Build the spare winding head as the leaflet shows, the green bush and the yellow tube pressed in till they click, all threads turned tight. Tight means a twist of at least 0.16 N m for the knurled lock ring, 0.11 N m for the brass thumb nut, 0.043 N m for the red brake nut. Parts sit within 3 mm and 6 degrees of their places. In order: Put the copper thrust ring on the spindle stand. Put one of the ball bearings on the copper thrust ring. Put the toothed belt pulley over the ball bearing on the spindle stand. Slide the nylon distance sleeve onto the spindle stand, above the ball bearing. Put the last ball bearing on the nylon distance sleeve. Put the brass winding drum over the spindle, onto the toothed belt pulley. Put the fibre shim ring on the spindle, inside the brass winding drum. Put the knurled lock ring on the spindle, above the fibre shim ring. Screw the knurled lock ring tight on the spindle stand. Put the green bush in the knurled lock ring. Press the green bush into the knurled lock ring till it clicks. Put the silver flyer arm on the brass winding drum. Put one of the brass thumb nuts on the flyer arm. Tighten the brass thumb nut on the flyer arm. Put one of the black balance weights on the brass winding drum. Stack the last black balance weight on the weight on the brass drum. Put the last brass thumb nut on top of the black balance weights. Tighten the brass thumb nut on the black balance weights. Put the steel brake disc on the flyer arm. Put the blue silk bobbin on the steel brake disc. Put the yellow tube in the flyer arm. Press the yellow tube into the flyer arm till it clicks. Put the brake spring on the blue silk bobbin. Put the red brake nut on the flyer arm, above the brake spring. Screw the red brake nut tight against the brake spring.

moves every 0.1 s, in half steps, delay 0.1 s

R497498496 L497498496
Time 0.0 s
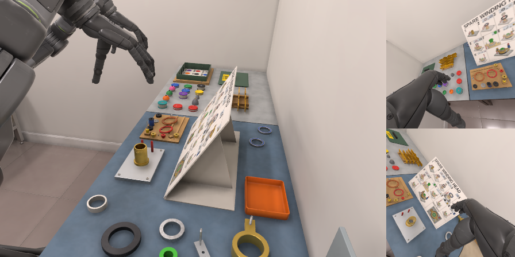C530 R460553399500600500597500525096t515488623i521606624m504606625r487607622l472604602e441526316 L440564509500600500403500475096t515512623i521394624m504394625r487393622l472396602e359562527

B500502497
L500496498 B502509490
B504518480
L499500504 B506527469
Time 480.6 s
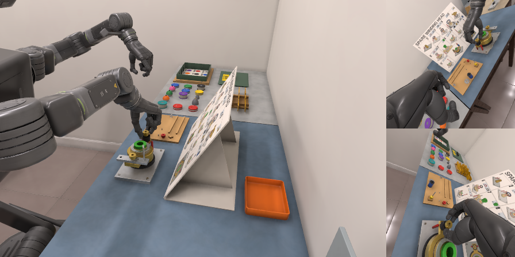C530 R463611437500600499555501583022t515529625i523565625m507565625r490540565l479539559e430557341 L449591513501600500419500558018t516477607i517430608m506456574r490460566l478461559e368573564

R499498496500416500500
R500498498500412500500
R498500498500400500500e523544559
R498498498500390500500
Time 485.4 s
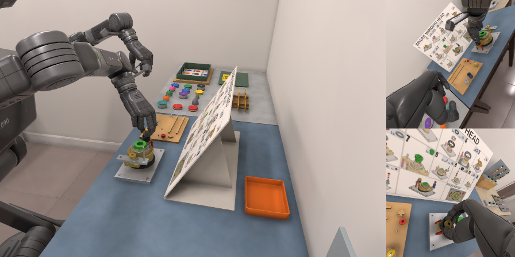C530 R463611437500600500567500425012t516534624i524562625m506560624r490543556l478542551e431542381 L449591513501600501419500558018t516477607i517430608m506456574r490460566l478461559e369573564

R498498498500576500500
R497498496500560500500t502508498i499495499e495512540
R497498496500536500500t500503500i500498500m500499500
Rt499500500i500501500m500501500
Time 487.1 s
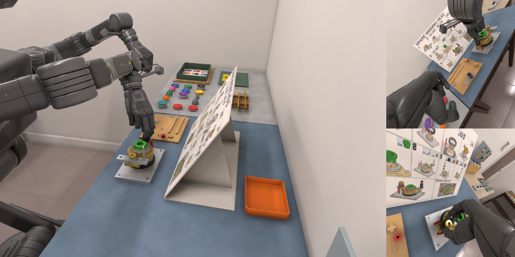C530 R464611437499600500554500416017t516531624i524564625m507563624r490543556l478542551e434551383 L449591513501600500419500558018t516477607i517430608m506456574r490460566l478461559e369573564

R497498496500388500500r500499504l501499503
R498498498500388500500i500501500r500500503l501499503
R498498498500388500500
R497498496500386500500r500500502e489520396
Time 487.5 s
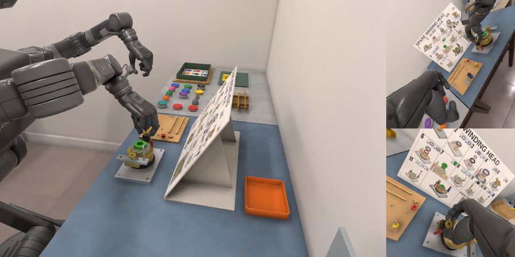C530 R463611437500600500598500480020t516529625i524564625m507564625r490541560l478540554e433548364 L449591513501600500419500558018t516477607i517430608m506456574r490460566l478461559e369573564

R497498496500392500500l500500501
R499496496502400500500
R500498498502404502500
R500498498502410500500
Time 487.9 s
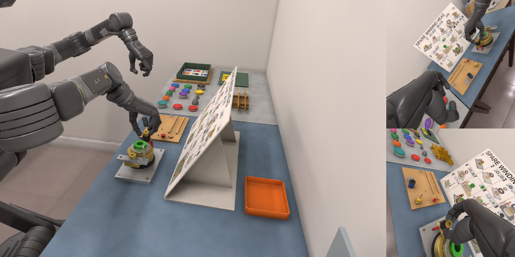C530 R463611437500600499584501554021t516529625i524565625m506565625r490541562l478540556e431553345 L449591513501600500419500558018t516477607i517430608m506456574r490460566l478461559e368573564

R500498498502416500500
R500498498500416500500e505536495
R500498498500416500500e510534510
R500498498500414498500
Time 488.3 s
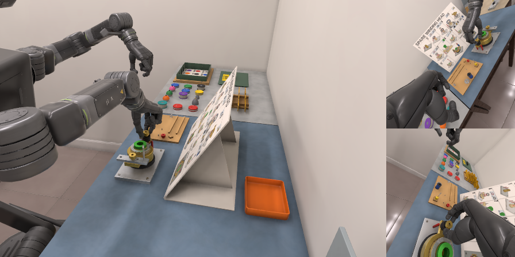C530 R463611437500600500538501593020t516529625i524565625m506564625r490541562l478540556e430561340 L449591513501600500419500558018t516477607i517430608m506456574r490460566l478461559e368573564

R500500498500408500500t499500500m500501500r500499502l500500502
R498500498500396500500r500500502e525542569
R498498498502388500500r500500502
R498496498502386500500r500500502l501500501
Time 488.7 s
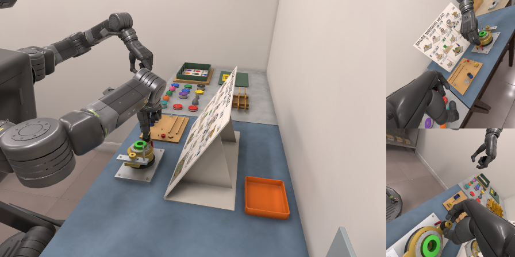C530 R464611437500600499474501596021t515529625i524565625m507565625r490541564l478540557e434570348 L449591513501600500419500558018t516477607i517430608m506456574r490460566l478461559e368573564

R498498498500386500500l501500501e514498621
R498498500500386498500t500501500i500499500m500499500l501499502
R498498498500398498500t500504499l500500501e498478618
R498498498498418498500t500501500e489474594
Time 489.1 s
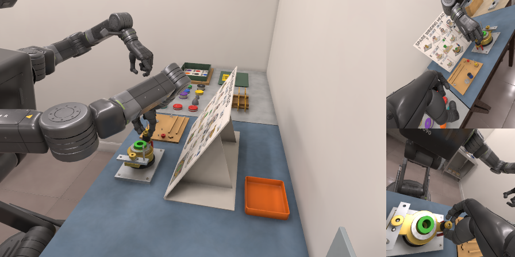C530 R464611437500600501412499548021t515529625i524565625m507565625r490541565l479539559e438571371 L449591513501600500419500558018t516477607i517430608m506456574r490460566l478461559e368573564

R497496496498448498500i500499500m500499500
R498498498498476498500
hold
Rt499502499
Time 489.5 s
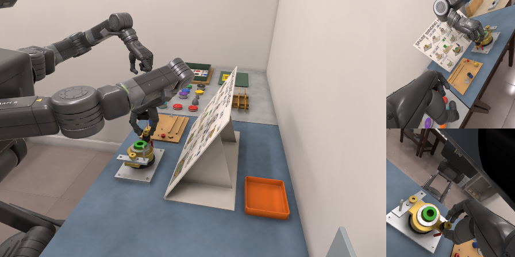C530 R464611437499600501400499509020t515529625i524563625m506564625r490541566l479539559e437568384 L449591513501600500419500558018t516477607i517430608m506456574r490460566l478461559e368573564

R497498496500500498500t499502499
Rt499502499
hold
Rt500503500
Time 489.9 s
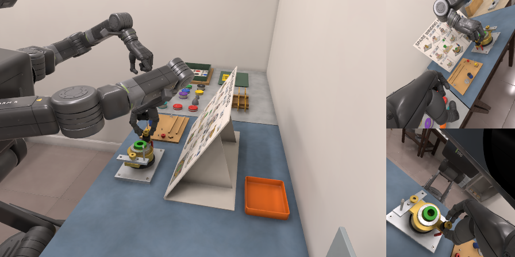C530 R464611437500600500400500509019t515529624i524563625m506563625r490541566l479539559e437568384 L449591513501600500419500558018t516477607i517430608m506456574r490460566l478461559e368573564

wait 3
R498498500i500499500m500499500
Rt500502500i500495500m500495500
R498496500500502500500t500501500
R498496498500506500500i500495500m500495500
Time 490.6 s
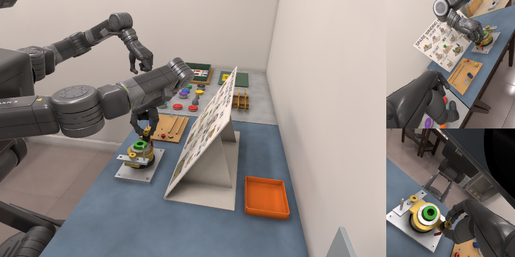C530 R464611437500600500400500509016t515530625i524560626m507561625r490541566l479539559e437568384 L449591513501600500419500558018t516477607i517430608m506456574r490460566l478461559e368573564

R498498498500522500500t500503499i499499500m500499500
R500498498500540500500t501509498i499497499m500498499l500500499
R499498496500562500500t501514496i499495498m499496498r500500497l500500497e506500434
R497498496500578498500t502515496i499494498m499494497l501500497
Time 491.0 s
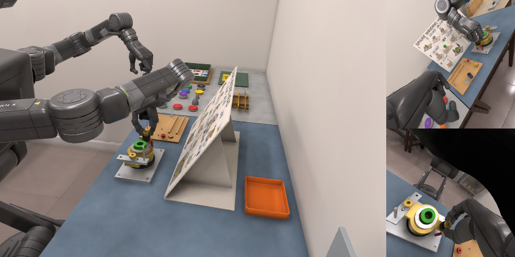C530 R464611437500600500404500529013t514531625i524559626m507559625r490541565l478539559e437568380 L449591513501600500419500558018t516477607i517430608m506456574r490460566l478461559e368573564

R497496496502584500500r500500497
R497496496502586500500i498493497m500494497r500500497l501501498e495500407
R497496496502586500500l500500498
R495496497500586500500r500500497l500500498e485484419
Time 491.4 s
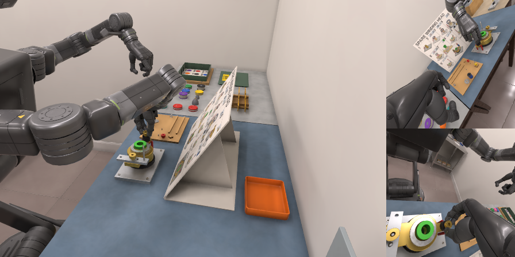C530 R464611437500600499437501578011t513533624i524559625m506559625r490541561l479540555e437568361 L449591513501600500419500558018t516477607i517430608m506456574r490460566l478461559e368573564

R497496496502584500500t504513496i499493498l500500498
R498496498502584500500r500501497l500501498e478462437
R498496498502586500500
R498496498500584500500
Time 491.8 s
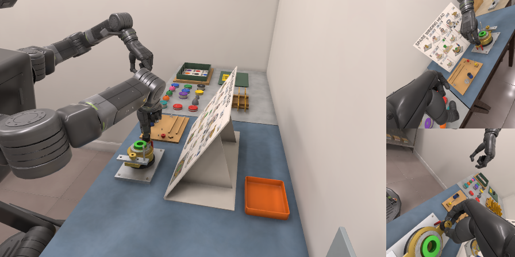C530 R464611437500600500492500600011t513533624i524559625m506559625r490541558l479540553e433564346 L449591513501600500419500558018t516477607i517430608m506456574r490460566l478461559e368573564

R496496499500582498500r499501498l500501498e475418484
R496496499500576498500e473406507
R496496499500574500500
R498496498500574500500
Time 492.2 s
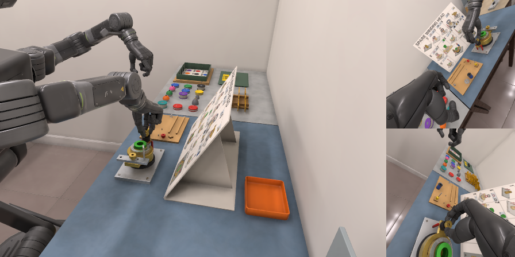C530 R464611437500600500547500588011t513533624i524558625m506559625r490542556l478542551e428548342 L449591513501600500419500558018t516477607i517430608m506456574r490460566l478461559e368573564

R498496498500570498500e490450536
R498496498500562498500
R498496498500546498500t505512496m500493497r500501500
R498496498498524498500
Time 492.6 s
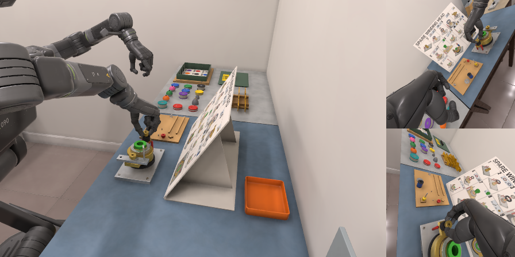C530 R464611437499600501582500558011t513534624i524559625m506560625r490542556l478542551e426538348 L449591513501600500419500558018t516477607i517430608m506456574r490460566l478461559e368573564

R498496498498508498500
hold
hold
R498496500498514498500t505511497i498492497
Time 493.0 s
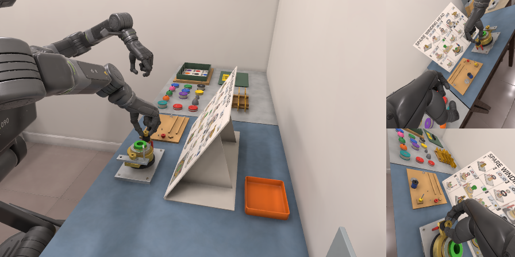C530 R464611437500600501585500552010t514534624i525559626m506560625r490543556l478542551e426536350 L449591513501600500419500558018t516477607i517430608m506456574r490460566l478461559e368573564

R498496500498528500500t506518494i497488495m499489495l500500501
R498496500498534500500t506524491i496485494m499486494
R498496498498536498500t506525490e499484537
R498496498498536498500l501500500
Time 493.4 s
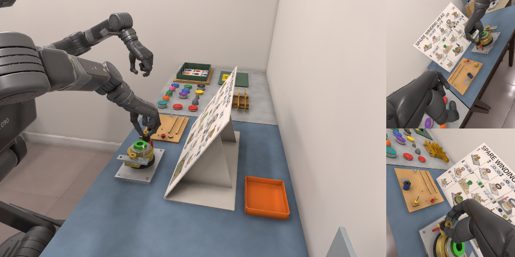C530 R464611437499600500594501535009t515534624i523559625m506559625r490543556l478542551e426535354 L449591513501600500419500558018t516477607i517430608m506456574r490460566l478461559e368573564

R498496498500536498500
R498496498500536498500
R498496498498536498500e500490545
R500496498498536500500
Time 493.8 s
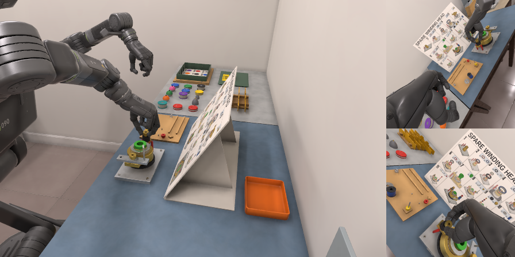C530 R463611437500600501599500510009t515535624i523559625m506559625r490543556l478542551e426533360 L449591513501600500419500558018t516477607i517430608m506456574r490460566l478461559e368573564

R500496498498536500500
R498496498498536500500
R498496498498538500500e498494543
R498496498498538498500
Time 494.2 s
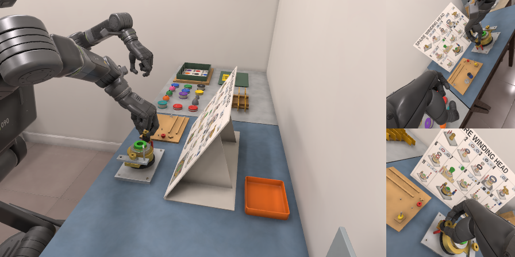C530 R463611437499600500599501485009t515534624i523559625m506558625r490543556l478542551e426532367 L449591513501600500419500558018t516477607i517430608m506456574r490460566l478461559e368573564

R498496498498536498500
R498496498500536500500t504524490m500487493
R500496498500534500500
R498496498500526500500
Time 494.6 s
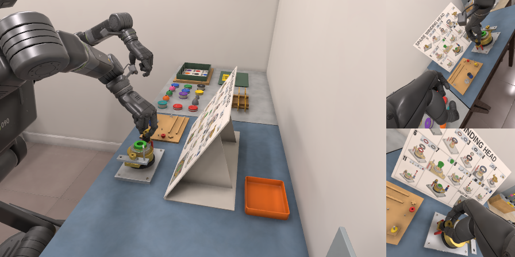C530 R464611437500600500592500460010t514534624i523559625m506559625r490543556l478542551e426531374 L449591513501600500419500558018t516477607i517430608m506456574r490460566l478461559e368573564

R498496498500518500500
R497496496500514500500e505510513
R497496496500512500500t508524491
R497496496500512500500e507514507
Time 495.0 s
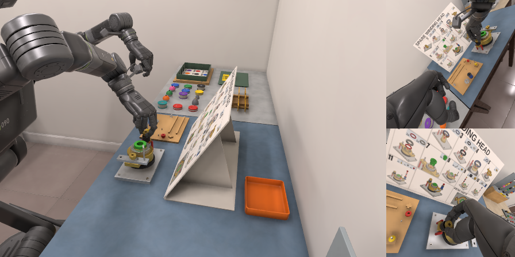C530 R464611437500600500586500449010t512534624i523558625m507559625r490543556l478542551e426532378 L449591513501600500419500558018t516477607i517430608m506456574r490460566l478461559e368573564

R498496498500512500500
hold
hold
R498496498500516500500e510520508
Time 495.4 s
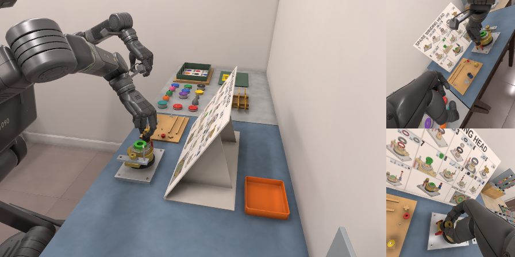C530 R464611437500600500583500444010t513534624i523558625m507559625r490543556l478542551e427534379 L449591513501600500419500558018t516477607i517430608m506456574r490460566l478461559e368573564

R498496498500530500500e515534517
R498498498500538500500e518542519
R498498498500538500500e516542521
R497496496500538500500e514540520
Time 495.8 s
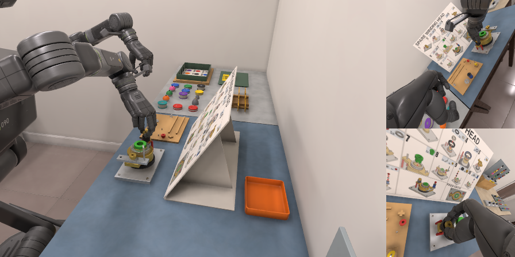C530 R464611437500600500570500428010t512534624i523558625m507559625r490543556l478542551e430540381 L449591513501600500419500558018t516477607i517430608m506456574r490460566l478461559e368573564

R495496497500536500500t510525490m499485492e514538520
R495496497500528500500
R498498498500500500500 L498498498
hold
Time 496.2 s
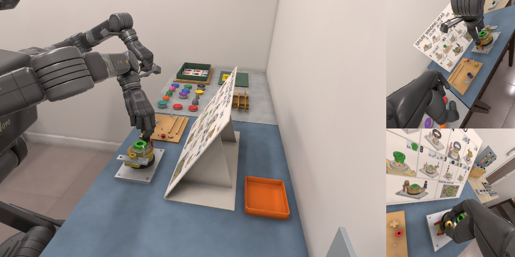C530 R464611437500600500553500415010t512534624i523558625m507560625r490543556l478542551e432547384 L449591513501600500419500558018t516477607i517430608m506456574r490460566l478461559e369574564

hold
hold
hold
R498496498500502500500t511525490
R498496498500512500500
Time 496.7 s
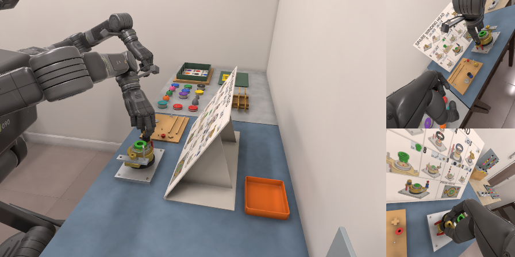C530 R464611437500600500557500418010t513534624i523558625m507559625r490543556l478542551e432547383 L449591513501600500419500558018t516477607i517430608m506456574r490460566l478461559e368574564

R498498498500524500500e506528513
R498498498500496500500e500498502
Re495484497
hold
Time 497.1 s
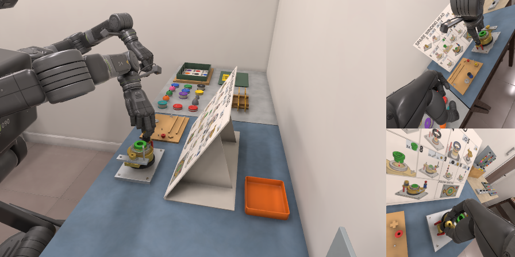C530 R464611437500600500556500417010t514534624i523558625m507559625r490543556l478542551e433548384 L449592513501600500419500558018t516477607i517430608m506456574r490460566l478461559e368573564

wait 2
Rt508519493i498490496m498488494
Rt503507498i499496499m499496498
Rt500499500i500501500m501500500
Rt500499500i500501500m501501500
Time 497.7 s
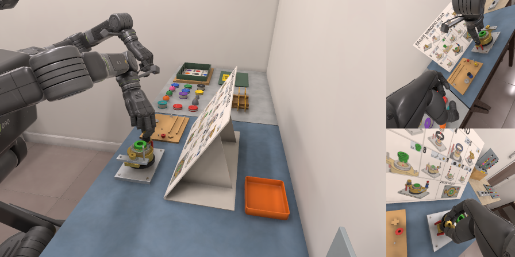C530 R464611437500600500557500418011t514533624i524559625m507560625r490543556l478542551e432546383 L449591513501600500419500558018t516477607i517430608m506456574r490460566l478461559e368574564

Rt500498500i500502500m501501500
Rt501498500i499502500m500502500
Rt501496500i499504500m500504500r500499501l500499501
Rt501497500i499504499m499504499r500498504l500500503
Ri500503499m499502500r500499503l500499503
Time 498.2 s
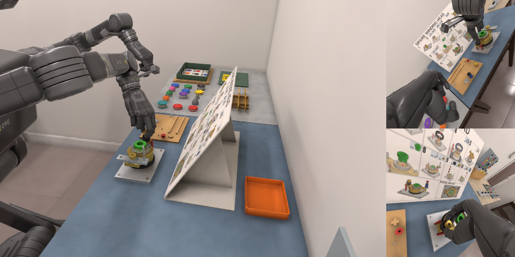C530 R464611437500600500557500418018t514530624i523563626m508563625r490543556l478541551e432546383 L449591513501600500419500558018t516477607i517430608m506456574r490460566l478461559e369574564

Rr500499506l501497504
Rr500499505l501498504
Ri500500501r500499505l501499503
Rr500500502
